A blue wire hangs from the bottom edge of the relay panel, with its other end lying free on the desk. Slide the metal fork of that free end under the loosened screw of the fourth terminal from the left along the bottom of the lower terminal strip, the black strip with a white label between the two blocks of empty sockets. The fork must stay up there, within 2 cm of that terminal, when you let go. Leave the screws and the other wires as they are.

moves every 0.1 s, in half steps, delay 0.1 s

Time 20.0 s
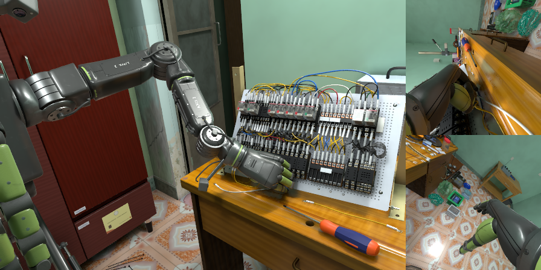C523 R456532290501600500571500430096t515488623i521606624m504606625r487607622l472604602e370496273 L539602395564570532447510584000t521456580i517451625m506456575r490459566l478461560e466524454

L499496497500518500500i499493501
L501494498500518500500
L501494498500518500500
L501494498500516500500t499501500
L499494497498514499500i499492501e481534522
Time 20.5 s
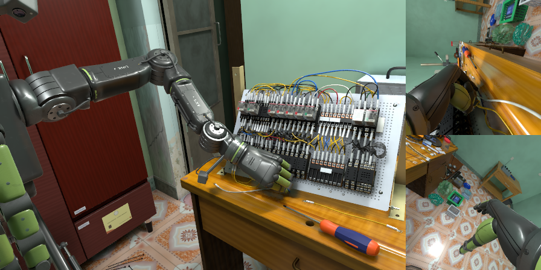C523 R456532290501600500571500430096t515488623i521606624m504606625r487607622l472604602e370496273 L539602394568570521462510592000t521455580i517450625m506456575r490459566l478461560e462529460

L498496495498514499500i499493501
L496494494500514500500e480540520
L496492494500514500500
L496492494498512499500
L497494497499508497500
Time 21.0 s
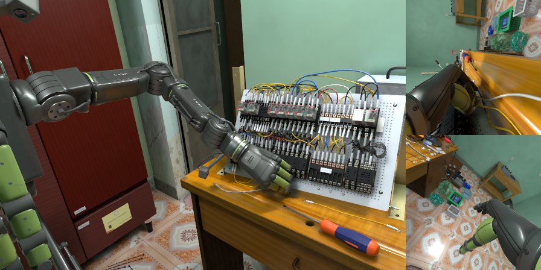C523 R456532291501600500572500430096t515488623i521606624m504606625r487607622l472604602e370496273 L539602392570570512474510596000t521456580i517451625m506456575r490459566l478461560e457537464

L497496497
hold
hold
Li498492501
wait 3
Li498491501
hold
L499494497500502500500
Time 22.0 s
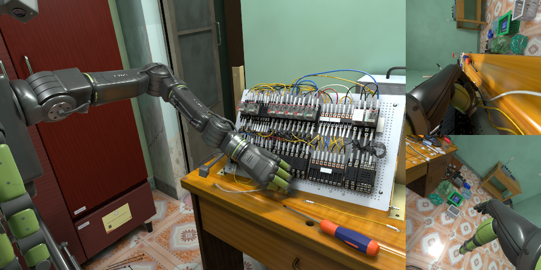C523 R456532290501600500571500430096t515488623i521606624m504606625r487607622l472604602e370496273 L539601392571569510476511596000t521456580i517450625m506456575r490459566l478461560e457537465

L500494496
L501496494500502500500
L501496494500502500500
L500498496500502500500i499492501
L500498496500502500500
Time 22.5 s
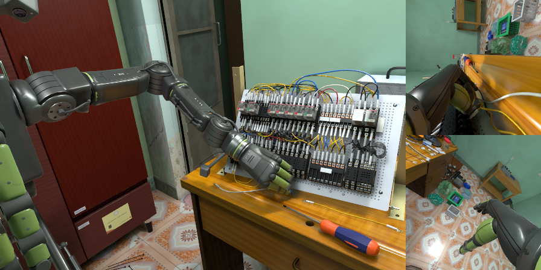C523 R456532290501600500571500430096t515488623i521606624m504606625r487607622l472604602e370496273 L539601391571570509478511597000t521456580i517450625m506456575r490459566l478461560e459535463

L501496494500504500500
L499496493e512474488
L500498496502502501500e512474488
L500498496502502501500e510482491
L501496494500504500500
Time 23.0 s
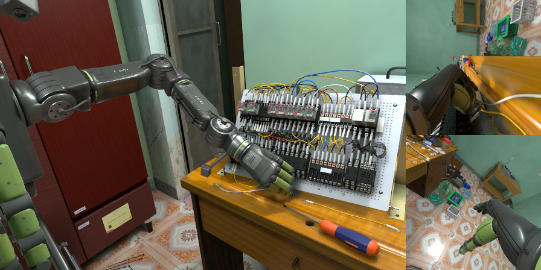C523 R456533290501600500571500430096t515488623i521606624m504606625r487607622l472604602e370496273 L540601389571570507480510598000t521456580i516447626m506456575r490459566l478461560e461530461

L498496495i500501500
L497498497500502500500i501504499
L499496497500502500500i501505499
hold
L498496499
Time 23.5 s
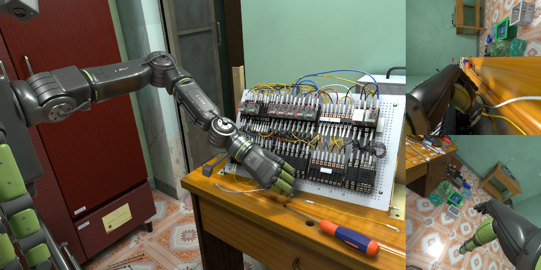C523 R456532290501600500571500430096t515488623i521606624m504606625r487607622l472604602e370496273 L540601388571570505483510598000t521456580i518453624m506456575r490459566l478461560e462529460

hold
hold
hold
L498496499500496500500
L496494498500492500500
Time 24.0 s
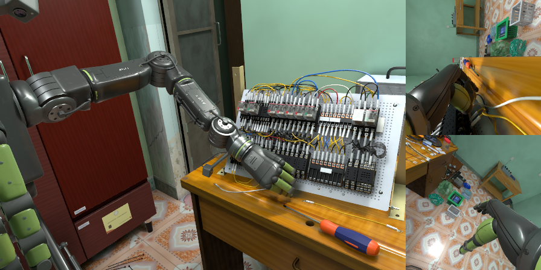C523 R456532290501600500571500430096t515488623i521606624m504606625r487607622l472604602e370496273 L540601388571570506482510598000t520456580i518453624m506456575r490459566l478461560e463529459

L495492496502486501500
L494490495502480501500
L494490493504476502500
L492490492504472502500
L493488490504470502500
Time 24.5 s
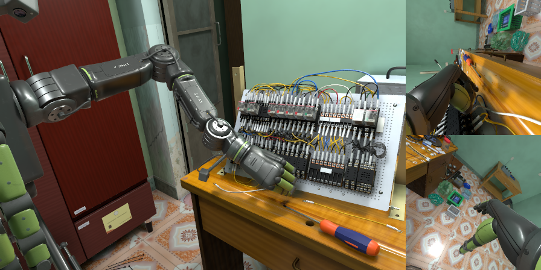C523 R456532290501600500571500430096t515488623i521606624m504606625r487607622l472604602e370496273 L539599387568570521463508592000t520456580i518453624m506456575r490459566l478461560e467523453

L495490491503468503500
L495488491503468503500
L494488493504470502500
L494488493504470502500
L494490493504468502500
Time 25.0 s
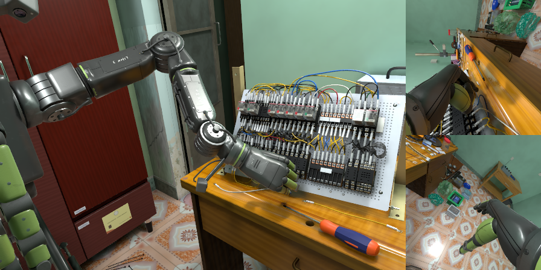C523 R456532290501600500571500430096t515488623i521606624m504606625r487607622l472604602e370496273 L538597385557571541437505578000t520456580i518453624m506456575r490459566l478461560e473515440

L495488491504468502500
L495488491505470502500
L494490493504474502500
L496490494502478501500
L497492497501482503500
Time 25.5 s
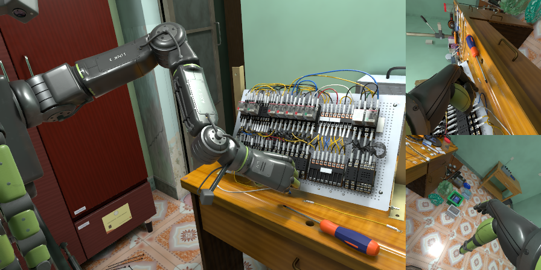C523 R456532290501600500571500430096t515488623i521606624m504606625r487607622l472604602e370496273 L536595384542571556419501559000t520456580i518454624m506456575r490459566l478461560e476511427

L497494497502484501500e506486463
L498494499502490501500
L496494498502494501500e502488477
Le500492485
L498496499
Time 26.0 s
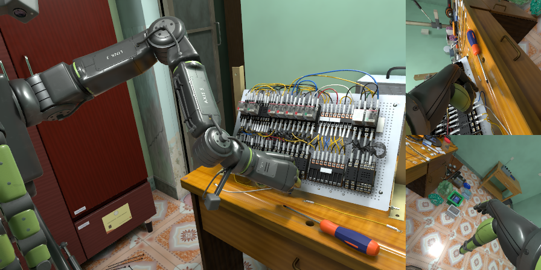C523 R456532290501600500571500430096t515488623i521606624m504606625r487607622l472604602e370495273 L536594383536571561414500551000t520456580i518453624m506456575r490459566l478461560e477507420

hold
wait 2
Lt500499507i498490503
Lt499507528i497471505
Lt496530542i497458503
Lt495554534i499453497
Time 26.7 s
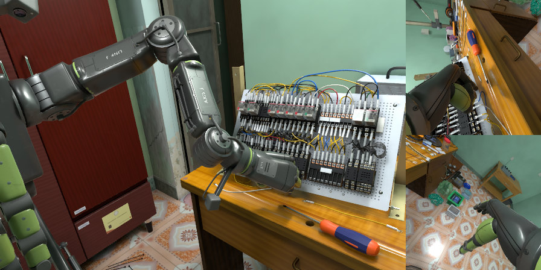C523 R456532290501600500571500430096t515488623i521606624m504606625r487607622l472604602e370495273 L536594383536571561414500552000t520458597i515436628m506456575r490459566l478461560e477508420

Lt496549517i500466495l501500500
Lt499528502
Lt499510498
Lt500503499
hold
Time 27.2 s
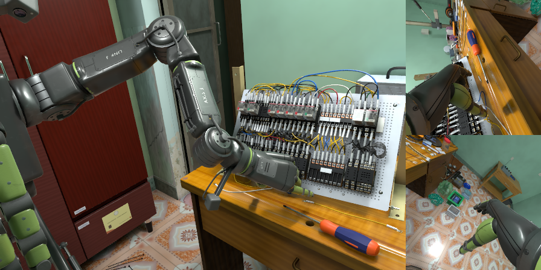C523 R456532290501600500571500430096t515488623i521606624m504606625r487607622l472604602e370495273 L536594383536571561414500552070t515510624i515395624m506456575r490459566l479461560e477508420

Lt500499500i500501500
Lt500484501i500511501
hold
Lt500486501i500515501
Lt500488500i500514500
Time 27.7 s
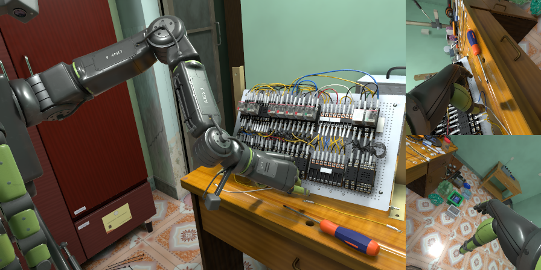C523 R456532290501600500571500430096t515488623i521606624m504606625r487607622l472604602e370495273 L536594383536571561414500552050t515496624i515407625m506456575r490459566l479461560e477508420

Lt499486500i500514500
Lt500487500i500512500
Lt500489500i500513500
Lt500491500i500512500
Lt500492500i500512500
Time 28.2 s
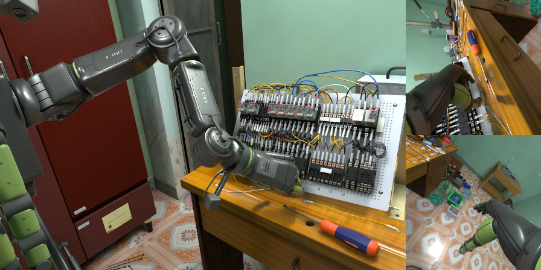C523 R456532290501600500571500430096t515488623i521606624m504606625r487607622l472604602e370495273 L536594383536571561414500552022t515479625i515428625m506456575r490459566l479461560e477508420

Lt500491500i500510500
Lt500496500i500505500
Lt500496500i500503500
Lt501496499i501504499m500500499
Lt501485495i502515495m500500497r500500498l500499498
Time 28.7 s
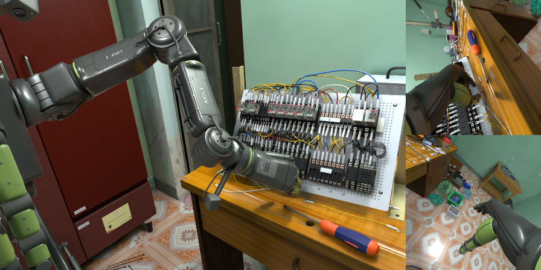C523 R456532290501600500571500430096t515488623i521606624m504606625r487607622l472604602e370495273 L536594383536571561414500552009t515471625i515437625m506456574r490459566l479461560e477508420

Lt501494498i501506498m500500499r500501500l500500499
Lt501488496i502511496m500500498r500500498l500500498
Lt499502501i499496501m500500501r500500501l500500501
L499498502t500495499i500504499m500500498r500499498l501499498
Lt499508503i498490503m500500502r500500502l501500501
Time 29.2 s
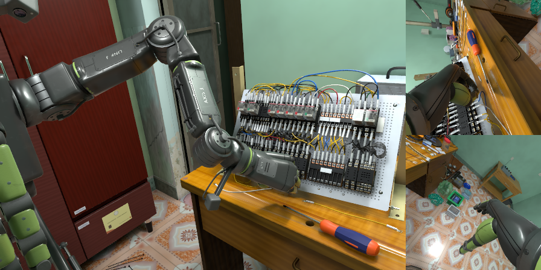C523 R456532290501600500571500430096t515488623i521606624m504606625r487607622l472604602e370495273 L536595384536571561414500552000t516461622i517446622m506456573r490459565l478461559e477508420

L499500502
L499500502r500500502
L500500504l500500501
L500500504
L500500504t500501500
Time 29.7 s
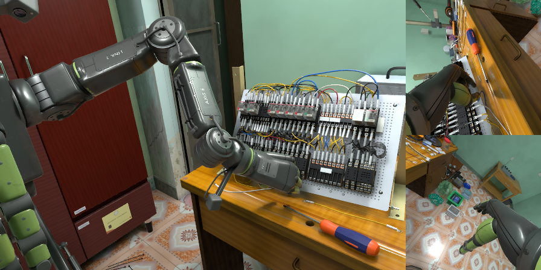C523 R456532290501600500571500430096t515488623i521606624m504606625r487607622l472604602e370495273 L537595384536571561414500552006t515468624i515438625m506456574r490459566l479461560e477508420

L499500502
L499500502
L500500504
L500502504
L500502504
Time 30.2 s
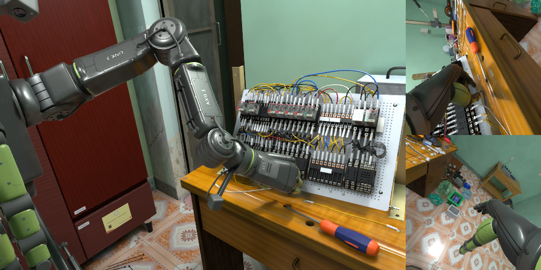C523 R456532290501600500571500430096t515488623i521606624m504606625r487607622l472604602e370495273 L537596385536571561414500552007t515469624i515438625m506456574r490459566l479461560e477509421

L501500503
L500500504
L500500504
L500500504
L501498503
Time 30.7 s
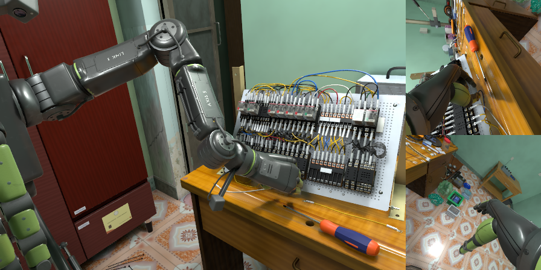C523 R456532290501600500571500430096t515488623i521606624m504606625r487607622l472604602e370495273 L538597386536571561414500552007t515469624i515438625m506456574r490459566l479461560e477509421

L499498502
L499500502
L499500502
L499498502
hold
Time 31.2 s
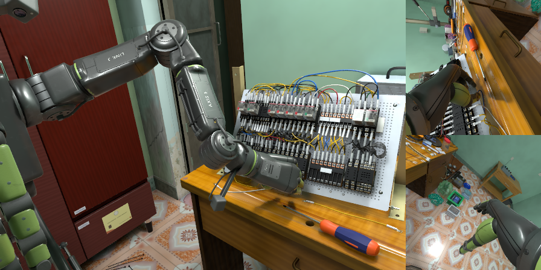C523 R456532290501600500571500430096t515488623i521606624m504606625r487607622l472604602e370495273 L539598387536571561414500551007t515469624i515438625m506456574r490459566l479461560e477510421

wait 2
L502504505
L507510510
L510512511
L510510511
L507508510
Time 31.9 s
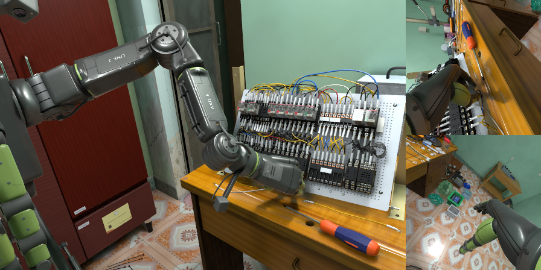C523 R456532290501600500571500430096t515488623i521606624m504606625r487607622l472604602e370495273 L541600389536571561414500552007t515469624i515438625m506456574r490459566l479461560e478512422

L503506508
L501504507
L502502505
L501500503
hold
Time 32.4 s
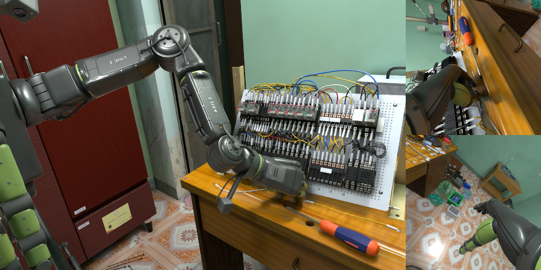C523 R456532290501600500571500430096t515488623i521606624m504606625r487607622l472604602e370495273 L542603391536571561414500552007t515469624i515438625m506456574r490459566l479461560e478513422

hold
Lt500495500i500503501
hold
Lt500495500i500504500
Lt500495500i501507500
Lt500495500i501507500
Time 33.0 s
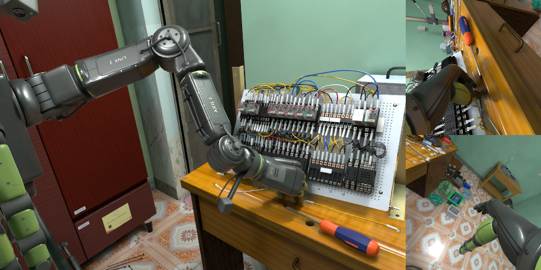C523 R456532290501600500571500430096t515488623i521606624m504606625r487607622l472604602e370495273 L542602391537571561414500552001t515464625i516441626m506456574r490459566l479461560e478513422

Lt500495500i501507500
Lt500494500i502509498
Lt500493500i502509498
Lt500492499i501506498
Lt500494498
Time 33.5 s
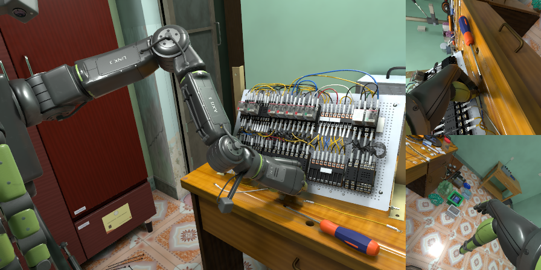C523 R456532290501600500571500430096t515488623i521606624m504606625r487607622l472604602e370495273 L542602391537571561414500552000t515461626i517448626m506456574r490459566l479461560e478513422

Lt501489496i501510497m500500497r500500497l500500498
Ll501500497
Lm500500497r500500497
Lm500500497r500500497l501500497
Lm500500497r500500497
L495498498500504500500m500500497r500500497l500500498
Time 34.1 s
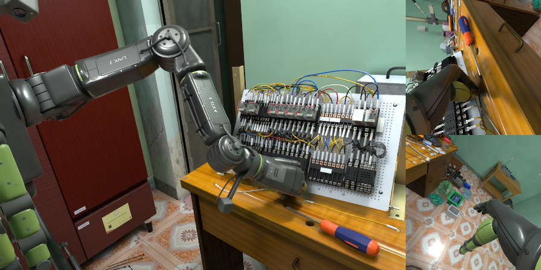C523 R456532290501600500571500430096t515488623i521606624m504606625r487607622l472604602e370495273 L542603391536571561414500552000t515460625i517449625m506456570r490460562l479461556e478513422

L490496493497512501500m500500497r500500497l500500498
L487494490497518503500m500500497l500499498
L485490489497522503500m500500497r500499498
L484488491495524502500t501493497i501506498l500499499
L488490492495520502500t501493498i501505498m500500501l500499500
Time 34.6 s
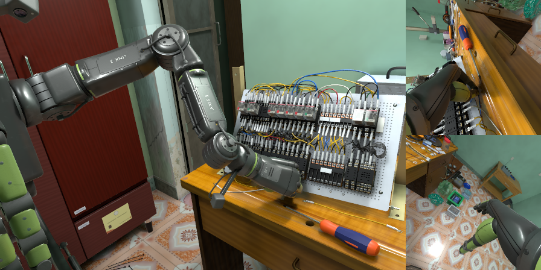C523 R456532290501600500571500430096t515488623i521606624m504606625r487607622l472604602e370495273 L540602388543573553423500563000t515460625i517450625m506456565r490459559l479460553e476512429

L492492494497512503500r500499501l500500501
L495494498499506502500m500500502
L496496498
Lm500500501r500500501
hold
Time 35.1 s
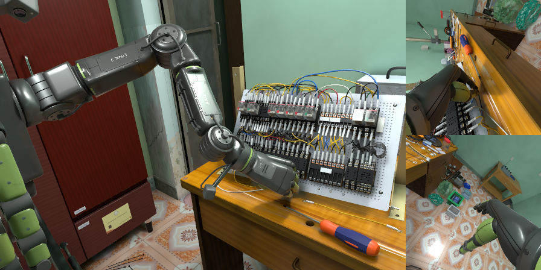C523 R456532290501600500571500430096t515488623i521606624m504606625r487607622l472604602e370495273 L539601387546574548428500570000t515459625i517449625m506456568r490458560l478460555e475512432

Ll500500501
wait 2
L495496496500502500500
L494496495499504502500
L494496495497506501500
L494498495497506501500
L494498493499504502500
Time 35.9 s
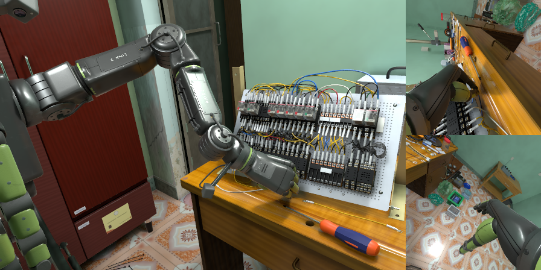C523 R456532290501600500571500430096t515488623i521606624m504606625r487607622l472604602e370495273 L538601387547575546430500572000t515460625i517449625m506456568r490458560l478460555e475512434

L496496494499504502500
L496496494497504501500i501506498
L495498498499504502500t501493497
L496498498500502500500t501492497i501507498m500500499r499500499l501500499
Lt502491497i501508497
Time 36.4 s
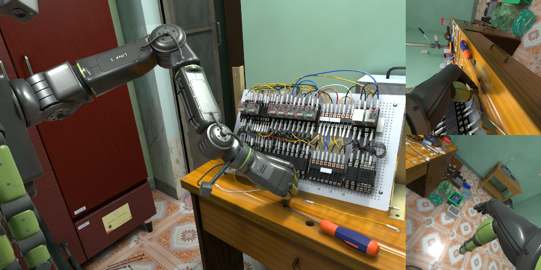C523 R456533290501600500571500430096t515488623i521606624m504606625r487607622l472604602e370495273 L538601385548577543433500574000t514460625i517449625m506456568r490458560l478460555e475512434

Lm500500498r500500498l500499498
L497496501m500499498r500499498
Lt502490497
Lt502493498i501504499
L497494503t502494498m500501501r500501501l501501501
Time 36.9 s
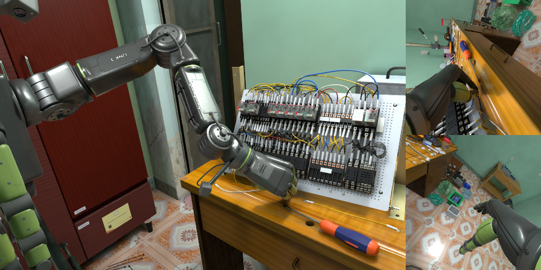C523 R456532290501600500571500430096t515488623i521606624m504606625r487607622l472604602e370495273 L538601385548576543433500574000t514460625i517449625m506455565r490457558l478459553e475512434

L494492504500504496500i501504499m500501502r500501502
L490486509498506490500t502495498m500501502l501501502
L485482513497508488500t501495498i500503499m500500502r500500502
L486480516498510486500m500500502
L487482514499510487500
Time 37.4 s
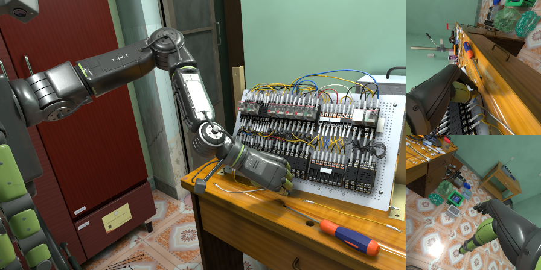C523 R456532290501600500571500430096t515488623i521606624m504606625r487607622l472604602e370495273 L536598388557573539438507578000t514461624i517450625m506456568r490458561l479460555e471515443

L489486510500508491500
L491490505498504495500i501502499
L495494502499502497500
Lt501496499i501500500
L497496501t501497499i500498500m500500502r500501502l500500502
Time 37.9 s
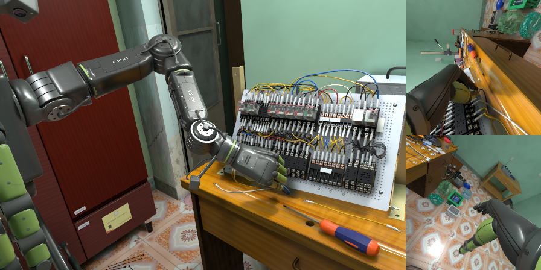C523 R456532290501600500571500430096t515488623i521606624m504606625r487607622l472604602e370495273 L534596389562570536442510581000t513461625i518451625m506456569r490458561l479460555e469518449

Lm500500503r500501503
Lm500500503r500501503l500501503
Lm500500502
Lt501496498i500498500r500500501
Lt511492498i499487503m500500505r500500501
Lt533481491i499453502m499494528r500502512l500499503
Lt545467478i503424487m497456552r497481546l498495526
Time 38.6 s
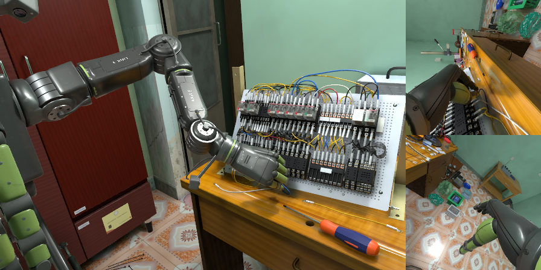C523 R456532290501600500571500430096t515488623i521606624m504606625r487607622l472604602e370495273 L534596389561570536442510580000t519459624i517446626m506457575r490460565l479461558e469518449

Lt538457465i507420470m499402533r492431552l489464545
Lt512453457i506447471m502402505r492398521l485426530
Lt498466468i506472477m499438482r493418493l485424504
Lt491481482i504491491m499482487r500461482l488454486
Lt497496497i500506506m498503502r501492494
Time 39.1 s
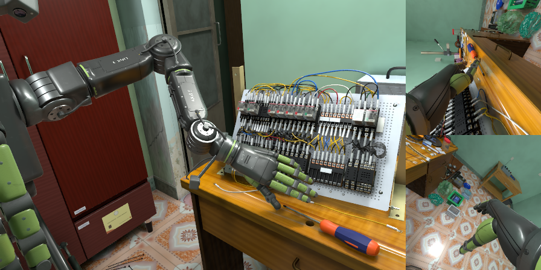C523 R456532290501600500571500430096t515488623i521606624m504606625r487607622l472604602e370495273 L534596389561570536442510581029t559400576i525358599m506354610r481365606l463388595e469518449

Lt500512509i493535525m498534516r502519512l499504503
Lt493527514i491568529m500583505r504566514l503533514
Lt480540510i494579518m502593470r507593481l512570499
Lt467546497i498561503m503565451r506575454l515571470
Lt475532494r504535454l508545459
